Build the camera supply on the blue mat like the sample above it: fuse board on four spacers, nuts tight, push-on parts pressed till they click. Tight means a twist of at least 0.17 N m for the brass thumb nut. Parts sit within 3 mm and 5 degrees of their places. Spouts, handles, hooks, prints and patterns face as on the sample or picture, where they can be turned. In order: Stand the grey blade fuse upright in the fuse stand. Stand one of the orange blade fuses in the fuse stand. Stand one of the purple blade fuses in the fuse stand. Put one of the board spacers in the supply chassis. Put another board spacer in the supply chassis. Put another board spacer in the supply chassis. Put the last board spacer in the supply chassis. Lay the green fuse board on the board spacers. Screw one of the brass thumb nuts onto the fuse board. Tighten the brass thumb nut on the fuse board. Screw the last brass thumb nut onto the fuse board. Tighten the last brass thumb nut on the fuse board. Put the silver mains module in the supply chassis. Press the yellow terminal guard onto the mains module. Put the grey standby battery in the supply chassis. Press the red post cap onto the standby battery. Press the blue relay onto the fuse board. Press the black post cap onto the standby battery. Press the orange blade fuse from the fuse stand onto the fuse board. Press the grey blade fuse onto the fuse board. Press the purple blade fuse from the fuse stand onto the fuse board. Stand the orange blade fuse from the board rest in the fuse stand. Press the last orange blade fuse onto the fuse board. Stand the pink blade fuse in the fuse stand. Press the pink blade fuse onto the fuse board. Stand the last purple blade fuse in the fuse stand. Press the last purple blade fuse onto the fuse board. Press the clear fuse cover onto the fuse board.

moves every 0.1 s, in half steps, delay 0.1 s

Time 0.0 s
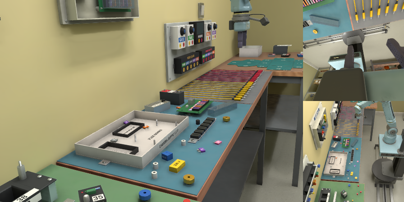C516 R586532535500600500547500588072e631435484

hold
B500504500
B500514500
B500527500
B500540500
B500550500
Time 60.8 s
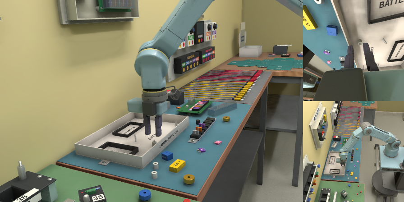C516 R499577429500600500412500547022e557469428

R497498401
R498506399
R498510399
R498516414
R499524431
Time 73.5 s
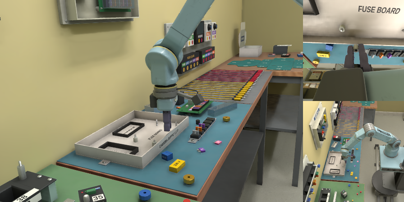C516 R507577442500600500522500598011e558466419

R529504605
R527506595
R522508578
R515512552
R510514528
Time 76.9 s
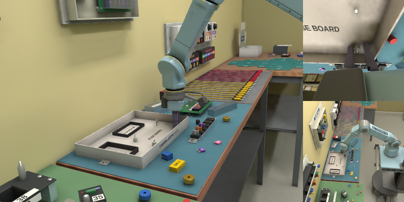C516 R515587468499600501522499598022e557472440

R488458514500504500500e511482489
R476446530501508502500e508486494
R458448550502512504500
R444456569502514504500
R435464577499516503500
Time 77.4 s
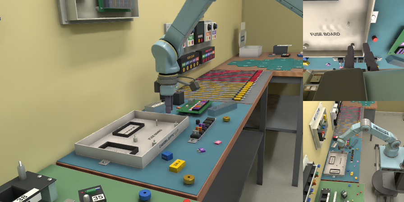C516 R508574476498600502529499596022e559469439

R434472580499516503500
R435492582502516504500
R437514577502516504500
R452540557502514504500
R471558534502510504500
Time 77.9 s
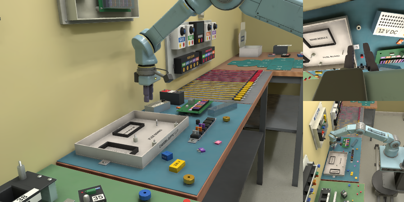C516 R491572497496600503543499590022e552484451

R487552514501506502500
R496534506501504502500
R501514502
hold
hold
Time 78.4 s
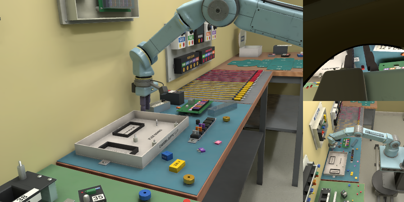C516 R488582501494600504547499588022e549494455

R500520500
R500540500
R501534502
R502514504
hold
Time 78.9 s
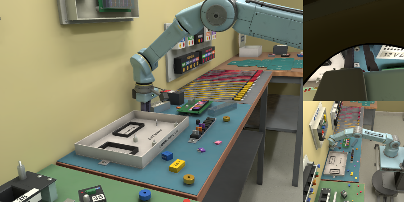C516 R488588501494600504547499588022e548497456

hold
R499500498500500500478
hold
R500500500
hold
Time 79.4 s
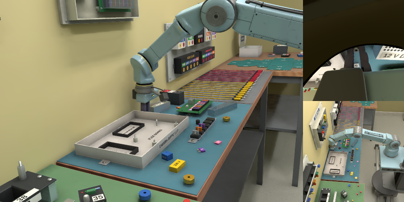C516 R488588501494600504547499588012e548498456

hold
hold
hold
hold
R500488500
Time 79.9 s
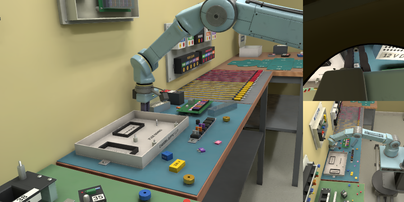C516 R488588501494600504547499588011e548498456

R500474500
R500462500
R502460495
R510462476
R519470453
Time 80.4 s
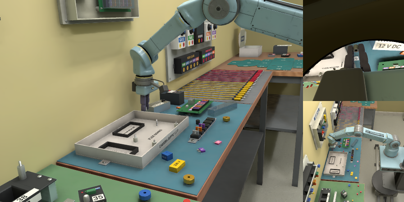C516 R489580500494600504547499588011e549493455

R528484427
R534498412e510444437
R533504414e509454440
R528508432e509468455
R518512455
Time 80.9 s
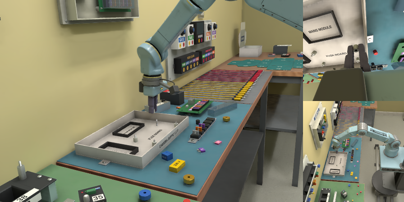C516 R497577480494600504547499588011e552479441

R511512474
R505508491
hold
hold
hold
R500502500
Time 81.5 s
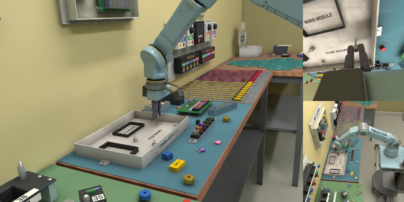C516 R499579475494600504547500588011e553476438

R500504500
R499508498501500502500
R500510500
R500510500
R498512501
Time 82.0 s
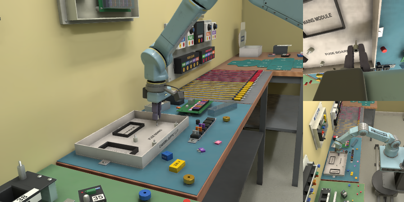C516 R499581475493600504547500588011e553477438

R500512500
R500512500
R500510500
R500510500
R500510500
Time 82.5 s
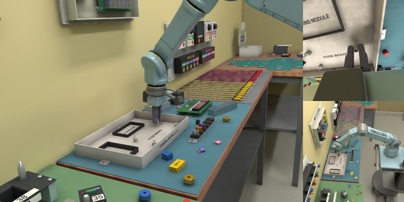C516 R499584475494600504547500588011e552479438

R500512500
R500512500
R500510500
hold
hold
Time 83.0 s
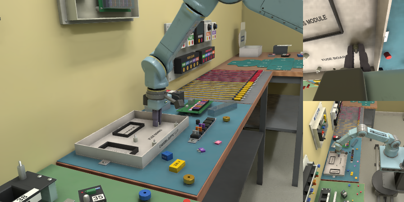C516 R499587475493600504547500588011e551481439

R500502500500500500510
hold
hold
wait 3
R499498498
R497494497
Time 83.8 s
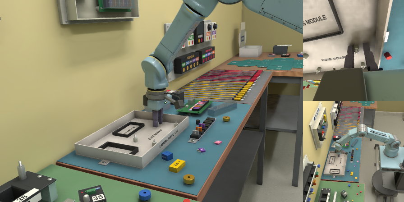C516 R499587475494600504547500588022e551481439

R497486497
R499476498
R503466501500504500500
R505462507500508500505
R512468519499518498500
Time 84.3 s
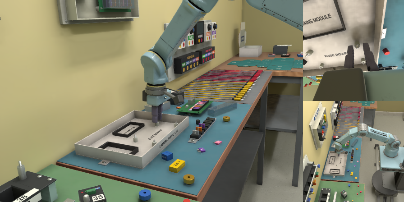C516 R498582475493600504548500588022e552478438

R522480532497528499500
R525490539497534499500
R528494545497536499500
R529498542497536499500
R529498544500538500500
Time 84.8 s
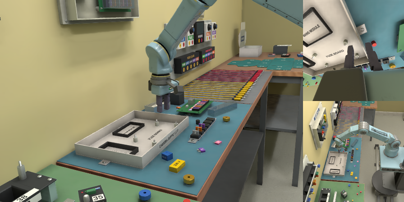C516 R504577483495600504569501572027e555475440

R529498542500538500500
R529498542497536499500
R529498544497536499500
R528498545497536499500
R527498543497536499500
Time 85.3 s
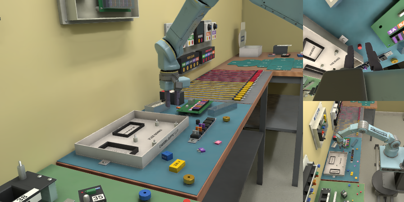C516 R512576495497600504590501543027e555475444

R529498542498536501500
R529498542500536500500e497508512
R529498542499536498500e495512513
R527498543497536499500e499512518
R530496546498538501500
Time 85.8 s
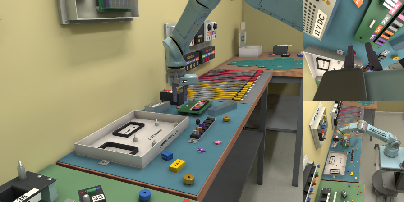C516 R520576507499600503599501510027e555477448

R529498544497538499500
R529498542497536499500
R528498545499536498500
R527498543500536500500
R524502537498532501500
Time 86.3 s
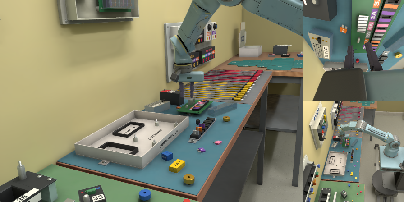C516 R528575519500600502597501475027e556481455

R522504532497526499500
R514506522499520498500
R507508510500512500500
R503508503
hold
